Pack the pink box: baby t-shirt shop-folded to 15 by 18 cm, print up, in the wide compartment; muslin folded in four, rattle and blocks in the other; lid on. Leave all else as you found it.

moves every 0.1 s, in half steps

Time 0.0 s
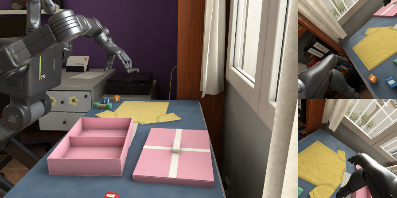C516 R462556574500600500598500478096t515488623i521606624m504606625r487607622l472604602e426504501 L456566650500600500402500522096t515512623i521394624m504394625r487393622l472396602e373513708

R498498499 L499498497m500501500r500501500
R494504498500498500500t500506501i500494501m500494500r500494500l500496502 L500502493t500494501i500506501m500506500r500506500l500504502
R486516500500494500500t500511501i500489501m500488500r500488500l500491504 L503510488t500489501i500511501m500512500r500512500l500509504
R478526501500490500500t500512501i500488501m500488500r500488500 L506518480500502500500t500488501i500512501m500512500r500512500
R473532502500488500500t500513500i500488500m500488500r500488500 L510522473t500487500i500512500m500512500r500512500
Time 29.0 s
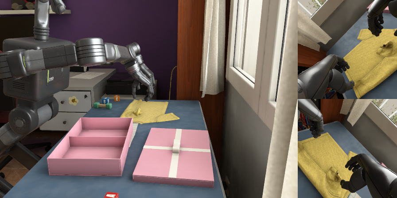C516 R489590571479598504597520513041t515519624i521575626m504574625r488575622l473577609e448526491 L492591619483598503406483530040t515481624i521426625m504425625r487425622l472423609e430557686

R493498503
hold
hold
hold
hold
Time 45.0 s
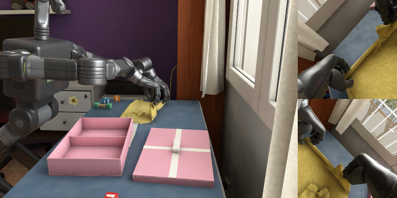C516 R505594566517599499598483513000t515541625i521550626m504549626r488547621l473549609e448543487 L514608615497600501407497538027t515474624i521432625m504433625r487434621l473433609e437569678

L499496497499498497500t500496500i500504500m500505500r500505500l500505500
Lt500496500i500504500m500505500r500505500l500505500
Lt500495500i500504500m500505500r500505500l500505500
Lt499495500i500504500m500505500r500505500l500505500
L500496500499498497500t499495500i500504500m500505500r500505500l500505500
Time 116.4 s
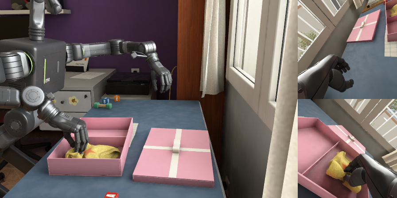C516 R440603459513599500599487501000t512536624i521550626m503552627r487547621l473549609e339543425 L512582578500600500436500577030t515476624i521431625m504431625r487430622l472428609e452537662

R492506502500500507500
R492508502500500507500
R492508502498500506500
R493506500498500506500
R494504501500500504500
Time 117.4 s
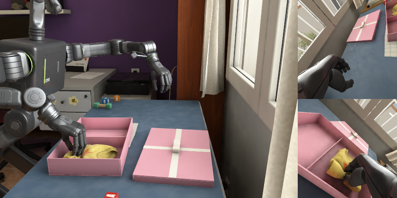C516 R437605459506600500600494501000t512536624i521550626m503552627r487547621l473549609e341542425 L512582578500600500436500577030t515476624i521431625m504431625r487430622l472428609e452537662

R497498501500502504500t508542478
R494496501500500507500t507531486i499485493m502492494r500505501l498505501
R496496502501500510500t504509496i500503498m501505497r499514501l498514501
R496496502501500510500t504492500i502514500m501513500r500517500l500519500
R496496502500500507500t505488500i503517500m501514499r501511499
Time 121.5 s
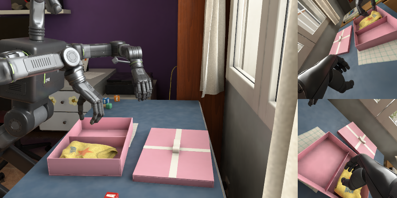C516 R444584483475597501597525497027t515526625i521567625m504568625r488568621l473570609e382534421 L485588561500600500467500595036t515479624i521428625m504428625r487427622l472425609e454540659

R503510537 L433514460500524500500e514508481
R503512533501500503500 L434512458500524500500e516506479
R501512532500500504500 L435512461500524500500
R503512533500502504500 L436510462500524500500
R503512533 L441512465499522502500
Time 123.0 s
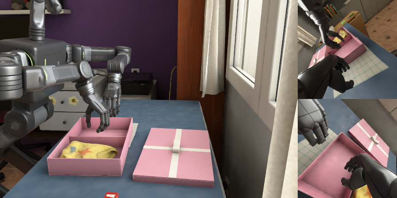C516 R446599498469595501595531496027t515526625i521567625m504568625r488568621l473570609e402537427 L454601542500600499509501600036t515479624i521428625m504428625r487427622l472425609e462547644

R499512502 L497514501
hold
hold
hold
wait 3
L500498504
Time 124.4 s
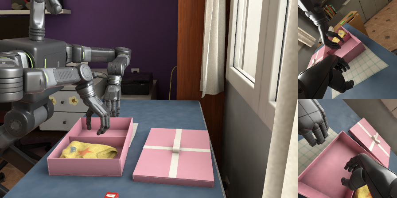C516 R446601498469595501595531496027t515526625i521567625m504568625r488568621l473570609e402538427 L454603542500600499510501599036t515479624i521428625m504428625r487427622l472425609e462548644

R497504501 L497510501
R497506501 L498512499
R497508501 L498512499
R499508502 L498512499
R500506500 L498514499497500501500
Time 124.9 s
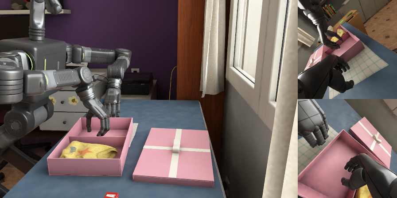C516 R446603498469595501595531496027t515526625i521567625m504568625r488568621l473570609e402539427 L454607542500600499510501599036t515479624i521428625m504428625r487427622l472425609e462551644

R498506499 L497514501
R498506499 L499514502
R497506501 L500512500
R499504502 L498510499
R499504502 L497508501
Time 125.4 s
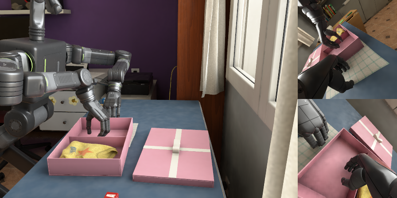C516 R446605497469595501595531496027t515526625i521567625m504568625r488568621l473570609e402540427 L454611541500600498510502599036t515479624i521428625m504428625r487427622l472425609e461553643

hold
hold
hold
R498498499 L498502499t500495500i500504500m500505500r500505500l500505500
L498502496
R498498499 L499502494i500504500m500505500r500505500l500505500
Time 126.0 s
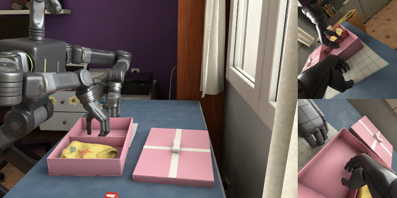C516 R446606497469595501595531496027t515526625i521567625m504568625r488568621l473570609e401540427 L454611541500600498510502599030t514477624i521431625m504432625r487431622l472429609e462553643

R498498499 L499502494t501495500i500504500m500505500r500505500l500505500
R499498497 L497502493t501495500i500504500m500505500r500505500l500505500
L497502493t500495500i500504500m500505500r500505500l500505500
L497502493t500494500i500504500m500505500r500505500l500506500
L499502494t500494500i500504500m500505500r500505500l500506500
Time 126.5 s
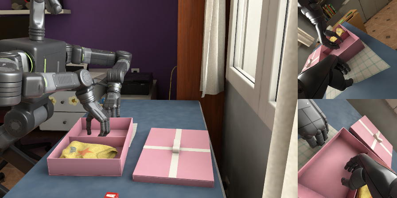C516 R446606497469595501595531496027t515526625i521567625m504568625r488568621l473570609e401540427 L454611539500600498510502599018t514472625i521437625m504440625r487439622l472438609e462554641

L499502494t501494500i500505500m500505500r500505500l500506500
L499502494t500493499i500505500m500505500r500505500l501506500
L498504496t500493499i500505500m500505500r500506500l501506500
Rl499501500 Lt500493499i500505500m500505500r500506500l500506500
L497502501i500505500m500505500r500506500l500506500
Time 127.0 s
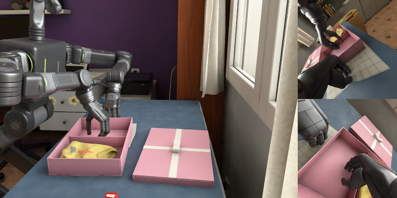C516 R446606497469595501595531496027t515526625i521567625m504568625r488568621l473570609e401540427 L454611538500600498510502599004t515465625i521445626m504448625r487448622l472447610e463554640

Lt500494500i500505500m500505500r500506500l500505500
Lt500494500i500506500m500505500
Lt501494500i500506499
Lt501492500i500505499
Lt501492499
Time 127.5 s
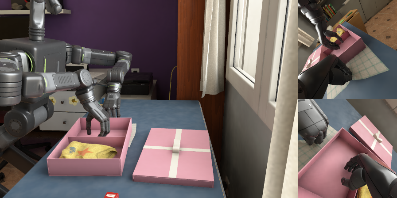C516 R446606497469595501595531496027t515526625i521567625m504568625r488568621l472570609e401540427 L454611538500600498510502599000t514462626i521451625m504453626r487453622l472451610e463554640

Lt501491498
Lt502481493i499508497m501505498
Lt504467484i498516493m501509495
Lt507458475i497523488m501512493
Rl500499500 Lt507460475
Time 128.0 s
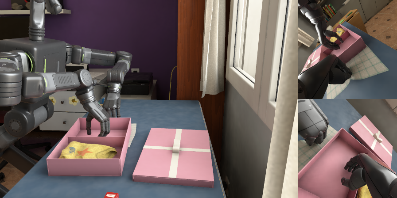C516 R446606496469595501595531496027t515526625i521567625m504568625r488568621l472570609e401540427 L454611538500600498510502599000t513454624i521451625m504454625r487453622l472451610e463554640

hold
Rl501499500 Lt507464477
Lt507464477
hold
hold
Rl499501500
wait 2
L498498503
L497496505
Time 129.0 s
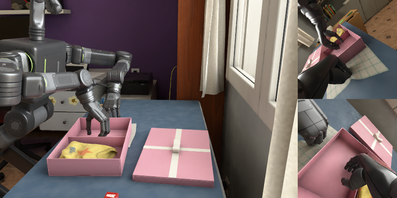C516 R446606496469595501595531496027t515526625i521567625m504568625r488568621l472570609e401540427 L454611538500600498510502599000t514453623i522451625m504454625r487453622l472451610e463554640

L498492506
L498492506
L500494512
L501496517
L502496520
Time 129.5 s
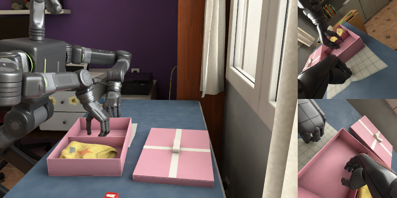C516 R446606496469595501595531496027t515526625i521567625m504568625r488568621l472570609e401540427 L454610541500600498510502599000t514453623i522451625m504453625r487453622l472451610e462553642

L500496519
L500498519t501504501i499499500m500496500r500496500l500496500
L502498520i500498501m499495501
L502498520t500504500
L502498520t500496498i500503499m499499500r500499500
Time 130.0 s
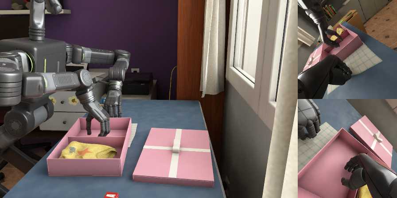C516 R446606497469595501595531496027t515526625i521567625m504568625r488568621l472570609e401540427 L455610545500600498510502599000t514457624i522448626m504449626r487449622l472447610e460553647

L500498519t500498499i500502500m499500500e494490517
L500498519t501497499i500502499m500501499
L500498519t501498499
L501498517t501499500i500501500
L501498513t501498499
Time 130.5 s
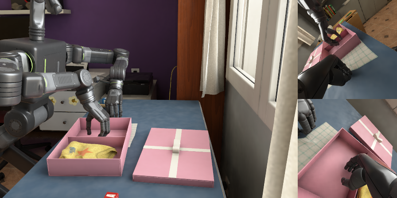C516 R446606497469595501595531496027t515526625i521567625m504568625r488568621l472570609e401540427 L455610550500600498510502599000t513458624i522450626m503450625r487449622l472447610e458551652

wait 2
Lt501497499m500501500
Lt501496499
L498494496t501498499i500499500r500499500l500499500
L496488491t500505500i501493501m500494500r500494500l500494500
L498482485503500499500t500514500i501486501m499488500r500489500l500490500
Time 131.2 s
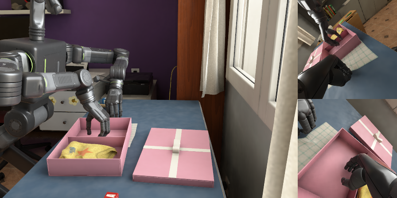C516 R446606497469595501595531496027t515526625i521567625m504568625r488568621l472570609e401540427 L455609549500600498510502599000t513458623i522449626m503449626r487447622l472446610e458551651

L496480483t500516500i502483501m501486500r500486500l500490500
L496484483t501512501i499488499m501490500r500491500l499490500
L496492483t501505501r500495500l500493500
L497498482m500498500r500498500
L496500481m500499500
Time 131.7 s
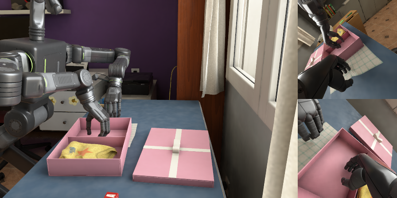C516 R446606497469595501595531496027t515526625i521567625m504568625r488568621l472570609e401540427 L455606545500600499510501599025t514474624i522433626m504434625r487434622l472432610e461550646

L496502481
L496502483t501499500i499501499
L497504486
L497506493
L498508499
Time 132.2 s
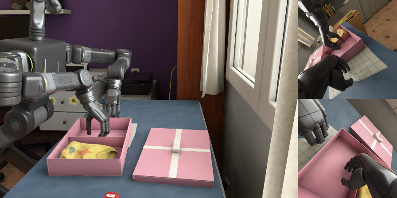C516 R446606496469595501595531496027t515526625i521567625m504568625r488568621l472570609e401540427 L454607540500600499510501599024t515473624i521434625m504434626r487433622l472431610e462551642

L499510502
L497510501
L497510501
L499510502
L499510502
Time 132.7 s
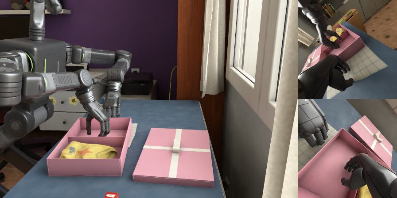C516 R446606496469595501595531496027t515526625i521567625m504568625r488568621l472570609e401540427 L454610540500600499510501599024t515473624i521434625m504434626r487433622l472431610e462553642

L499508502
hold
hold
L500504507
L499504513
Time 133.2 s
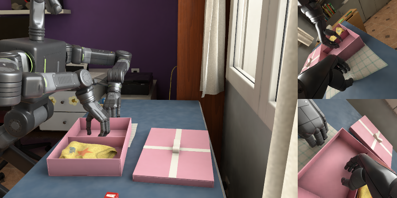C516 R446606496469595501595531496027t515526625i521567625m504568625r488568621l472570609e401541427 L454611541500600499510501599022t516471624i521434625m504434625r487433622l472431610e462553642

L499504516t499500500
L500504519t499502501m500499500
L502504520
Rl500499500 L501504522t499504501
L499504521t499505501i501501500
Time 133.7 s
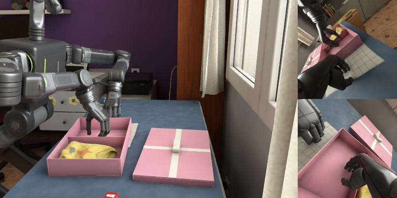C516 R446606496469595501595531496027t515526625i521567625m504568625r488568621l473570609e401541427 L454611544500600498510502599022t515470624i521434625m504432626r487433622l472431610e460553646

L500504519t499506501m500502500e494492513
L502504520t500506501
L502504520
L501504522t500505501i499500500m500503499
L501504522t500505501
